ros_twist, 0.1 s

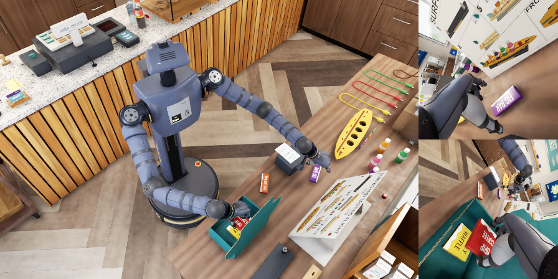R 665 -52 124, 32 6 -94, -16 99 1, 48, tips 14 4 124, 15 88 126, 6 45 63, -10 43 56, -22 42 51. L 670 464 70, -14 30 -94, -89 -46 -1, 68, tips 14 10 123, 15 -102 125, 6 -43 74, -10 -40 66, -21 -39 59. Base. Camera 1026 -455 1349, -51 35 -78, 59 81 -2

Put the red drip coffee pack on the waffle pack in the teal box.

right_twist: {linear: {x: 0.003, y: 0.000, z: -0.123}, angular: {x: 0.00, y: 0.00, z: 0.00}}
right_gripper: {position: 0.032}
right_thumb: {thumb_x: 0.000, thumb_y: 0.000, thumb_z: 0.000}
right_index: {index_x: 0.000, index_y: 0.000, index_z: 0.000}
right_middle: {middle_x: 0.000, middle_y: 0.000, middle_z: 0.000}
right_ring: {ring_x: 0.000, ring_y: 0.000, ring_z: 0.000}
right_little: {little_x: 0.000, little_y: 0.000, little_z: 0.000}
left_twist: {linear: {x: 0.000, y: 0.000, z: 0.000}, angular: {x: 0.00, y: 0.00, z: 0.00}}
left_gripper: {position: 0.068}
left_thumb: {thumb_x: 0.000, thumb_y: 0.000, thumb_z: 0.000}
left_index: {index_x: 0.000, index_y: 0.000, index_z: 0.000}
left_middle: {middle_x: 0.000, middle_y: 0.000, middle_z: 0.000}
left_ring: {ring_x: 0.000, ring_y: 0.000, ring_z: 0.000}
left_little: {little_x: 0.000, little_y: 0.000, little_z: 0.000}
cmd_vel: {linear: {x: 0.000, y: 0.000}, angular: {z: 0.00}}
